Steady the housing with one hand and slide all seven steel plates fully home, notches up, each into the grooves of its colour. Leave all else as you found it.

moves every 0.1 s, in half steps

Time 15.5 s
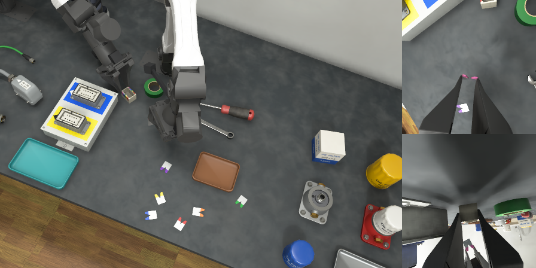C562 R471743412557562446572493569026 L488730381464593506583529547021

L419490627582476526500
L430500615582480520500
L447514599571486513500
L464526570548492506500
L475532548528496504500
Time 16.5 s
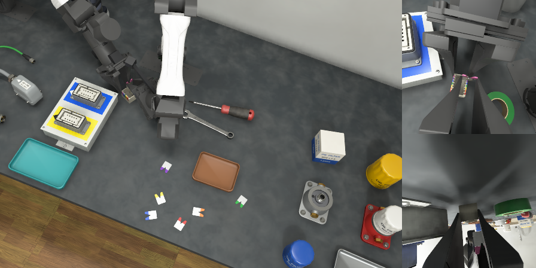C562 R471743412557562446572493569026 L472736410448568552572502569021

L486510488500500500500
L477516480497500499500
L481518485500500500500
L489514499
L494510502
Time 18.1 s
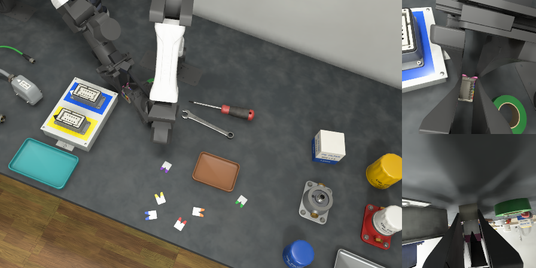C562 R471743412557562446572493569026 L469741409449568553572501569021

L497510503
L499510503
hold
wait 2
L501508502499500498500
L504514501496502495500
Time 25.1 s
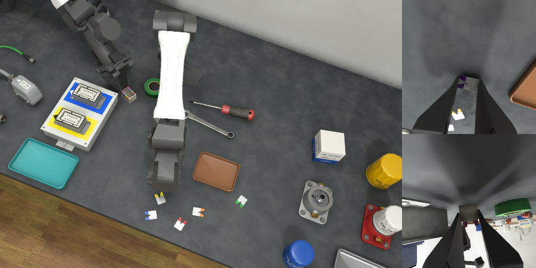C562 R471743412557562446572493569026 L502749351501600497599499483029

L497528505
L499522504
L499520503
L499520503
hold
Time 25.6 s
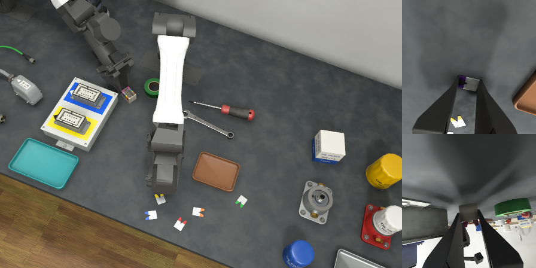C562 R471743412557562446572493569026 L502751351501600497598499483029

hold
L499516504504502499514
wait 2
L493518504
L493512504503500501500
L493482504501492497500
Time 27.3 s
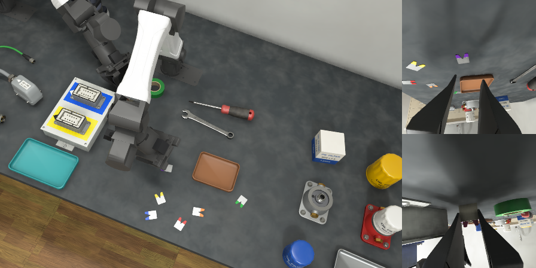C562 R471743412557562446572493569026 L497739352560580491539481590037

L502514480444456476500
L508526485461472483500
L512536492477484488500
L515536500491494492497
L514532504500498494497
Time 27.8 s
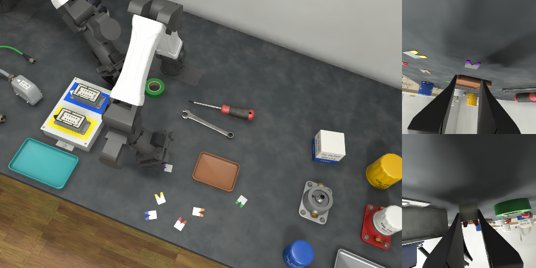C562 R471743412557562446572493569026 L499745350570570485521500598034

L509524503
hold
hold
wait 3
L504518501502498499500
L504526501503496501500
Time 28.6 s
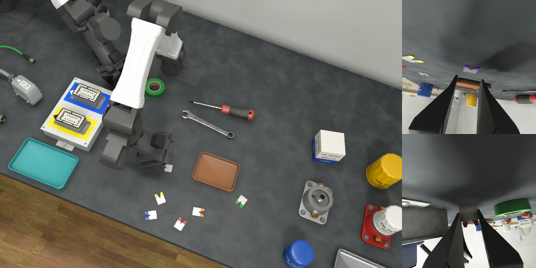C562 R471743412557562446572493569026 L500747350570570486520499598034

L503528503
L501526504
L501524504
L503524503
L503522503
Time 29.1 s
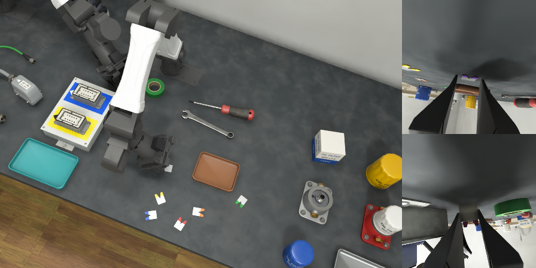C562 R471743412557562446572493569026 L500750350570570487520499598034

L503526503503498501494
hold
L504526505503498501494
hold
L502526506503498501494
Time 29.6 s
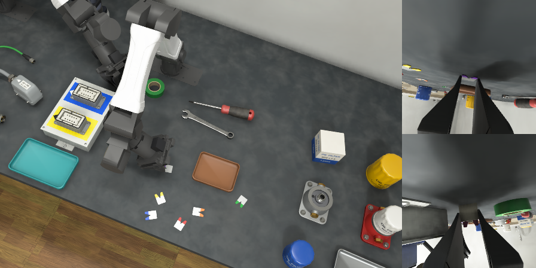C562 R471743412557562446572493569026 L500750350570570486520499598023

hold
L502526506
hold
L500526506503498503494
hold
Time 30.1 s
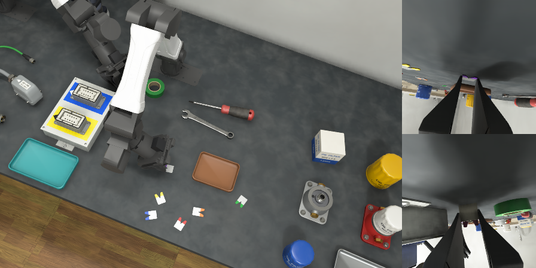C562 R471743412557562446572493569026 L501750350571569486520499598021

hold
L497492509506500506500
L495458516512504511500
L484432530522510524500
L471418541530514541500
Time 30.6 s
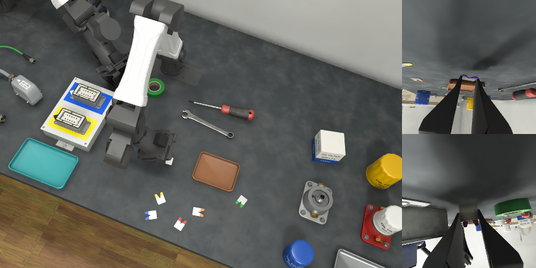C562 R471743412557562446572493569026 L499744356564576493525487596021

L456420560539522557500
L448428580547528569500
L441446599551532576500
L438458608549532581500
L438468608544530585500
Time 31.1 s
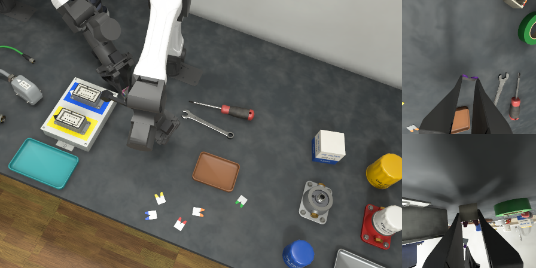C562 R471743412557562446572493569026 L486731377511597521559477577021

L440476609540526586500
L442488609536518587500
L445498604533508584500
L453516595529500566500
L462534577525496547500
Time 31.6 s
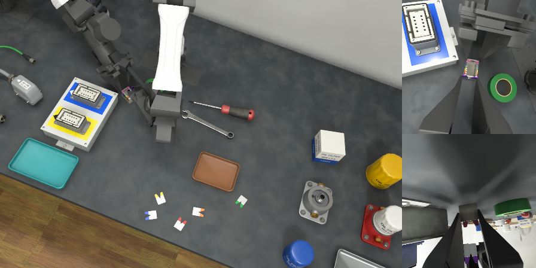C562 R471743412557562446572493569026 L473732402455575548574501567021

L473542555521498525500
L480542536514498510500
L488532521508498504500
L492522513
L494512506504500501500
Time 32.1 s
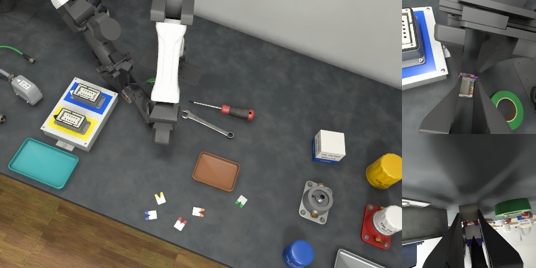C562 R471743412557562446572493569026 L470739408450568554573500568021

hold
L496504501
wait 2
L496506499
L495508497501498502500
L496508499
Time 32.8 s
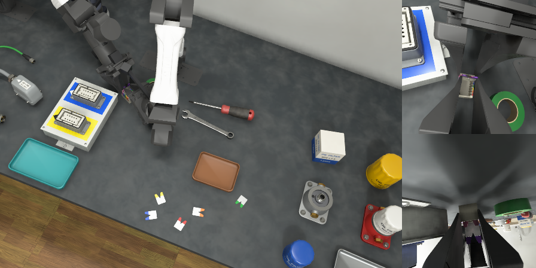C562 R471743412557562446572493569026 L470740408450568554574500568021

L496508501
L496508501
L496508501
L496508501
L498510501
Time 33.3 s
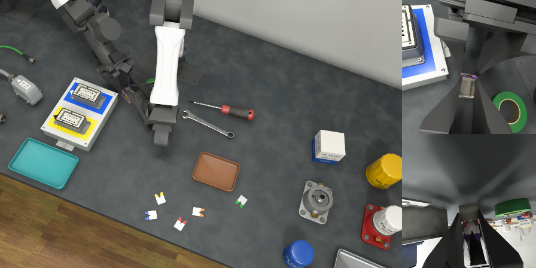C562 R471743412557562446572493569026 L469741408450568554573500568021

hold
hold
hold
L500508500497500497500
L502512499494500495500
L504518501496500495500
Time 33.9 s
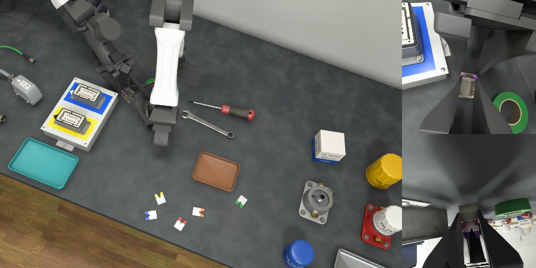C562 R471743412557562446572493569026 L469742408450568554573500568021

L503522501
L503526503499502496500
L505528503
L505526503
hold
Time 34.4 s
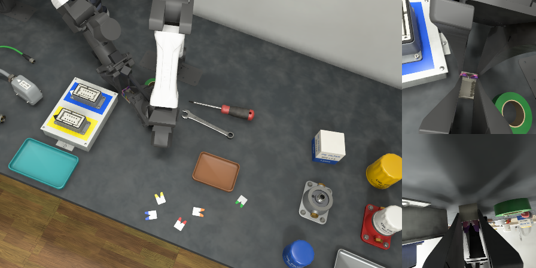C562 R471743412557562446572493569026 L469744408450568554573500569021

hold
hold
L505514503499502496510
L505514503499502496508
hold
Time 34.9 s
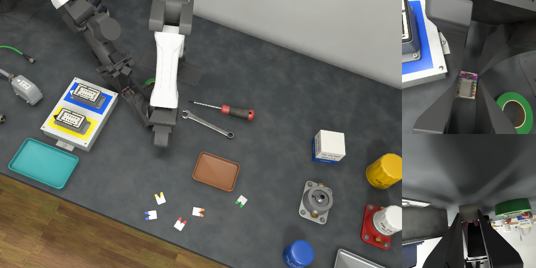C562 R471743412557562446572493569026 L469745409450568553573500569029

hold
L511500494500502494500
L520478485499500492500
L530470461500496481500
L538482429497488465500
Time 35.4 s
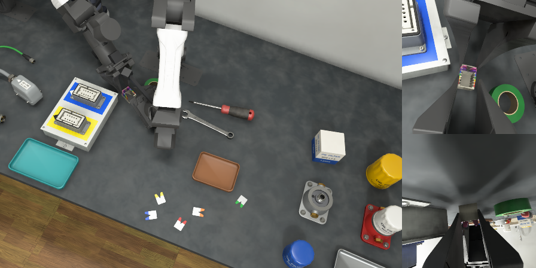C562 R471743412557562446572493569026 L473741404454571553571494570029

L544498400492480450500
L548508382489472440500
L548510373487468441506
L542508369487468445500
L537504366485468452500
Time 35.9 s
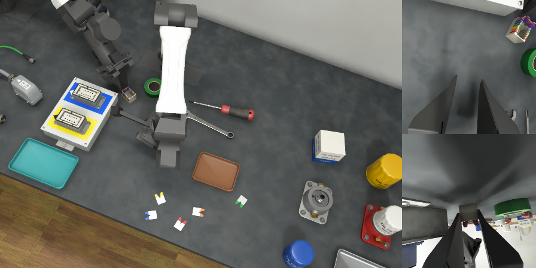C562 R471743412557562446572493569026 L483743373482592534545477586035

L535502367484466457500
L532500364481466460500
L527498361480464462500
L519496362478464465500
L516496360479464467500
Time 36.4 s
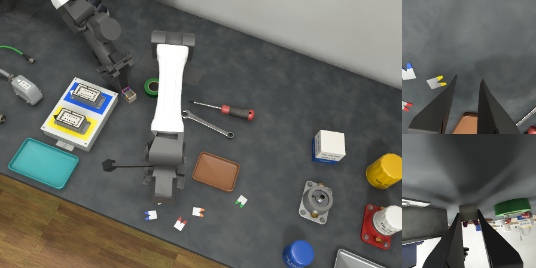C562 R471743412557562446572493569026 L490741337505599512510488599035

L515502369478466471500
L515512388479466475500
L515524422485472480500
L520540458495480485500
L519538488501488491500
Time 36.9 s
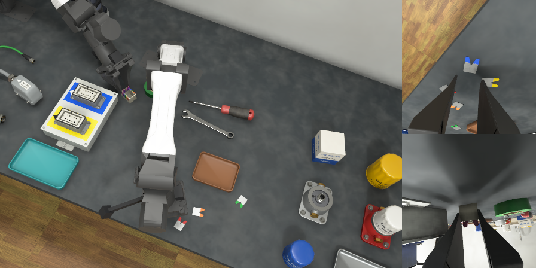C562 R471743412557562446572493569026 L494745316520598501486502599035

L512520498
L509506501499498496500
hold
hold
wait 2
L507506496499498498500
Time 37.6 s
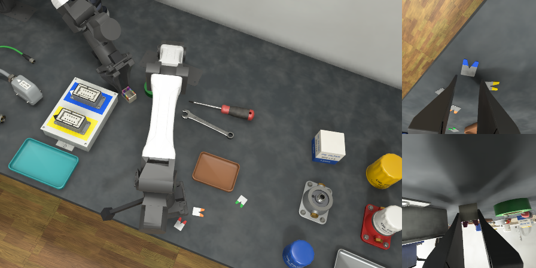C562 R471743412557562446572493569026 L495747317521598502485501599035

L509520495503496497500
L508528493
L506530494
L506528498
L506530500
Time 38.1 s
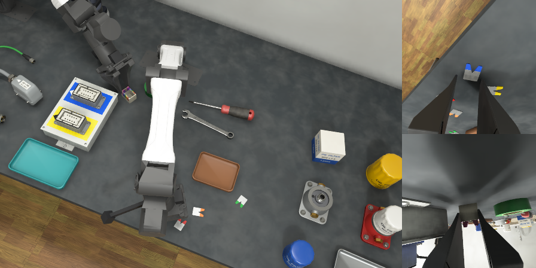C562 R471743412557562446572493569026 L495750316522598502485501599035

L508532504
L508528504
L505524503504498499500
L505524503504498499494
L505524503
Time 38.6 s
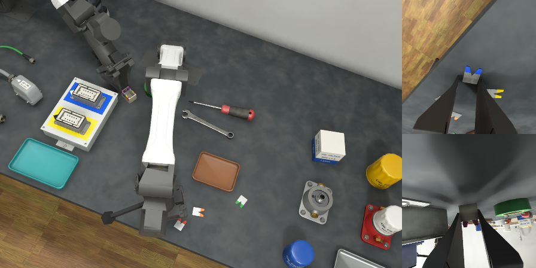C562 R471743412557562446572493569026 L495751316521598502485501599029

L505524503504498499494
hold
L505524503504498499494
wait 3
L505524503504498499494
hold
hold
L504500499502502499500
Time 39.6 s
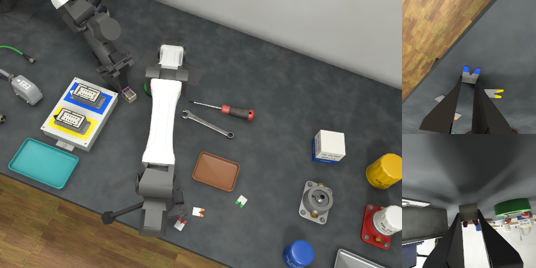C562 R471743412557562446572493569026 L495751316522598502485501599021

L499476498499510498500
L479458507496526499500
L459452523491538499500
L447458544491546499500
L450474554493544498500
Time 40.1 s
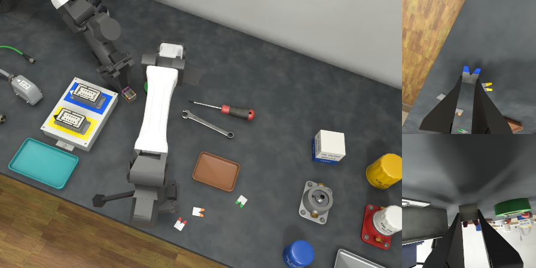C562 R471743412557562446572493569026 L488745321521598496507502600021

L467498542497532499500
L485516524497516499500
L491524511499508498500
L498522507501504497500
L498516501
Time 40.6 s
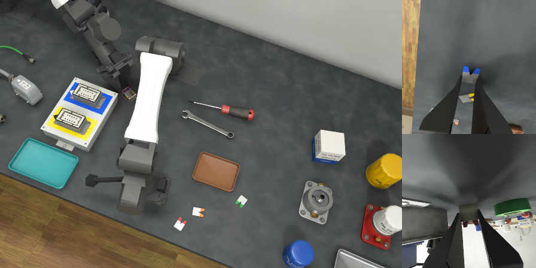C562 R471743412557562446572493569026 L484749328521598494521501598021

L498522501502502499500
L499522504
L499522503
hold
hold
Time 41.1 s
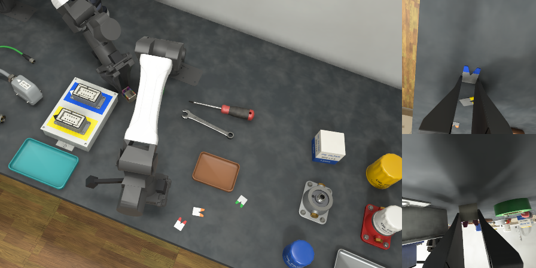C562 R471743412557562446572493569026 L484751327521598494521502598021

hold
L499518504504502499514
hold
hold
hold
L503504510505500494500
